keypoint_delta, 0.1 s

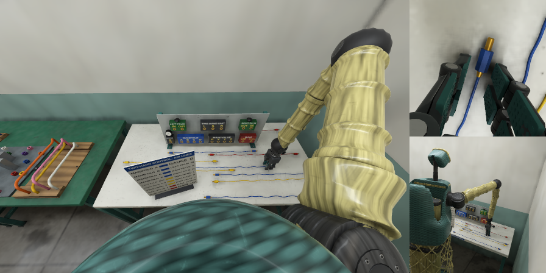R 441 850 474, 7 100 0, 2 0 -100, 30. Base. Head -16 49. Camera 874, 0 75 66, 100 0 0

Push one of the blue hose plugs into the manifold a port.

R500502499500501501500501501 B500500500
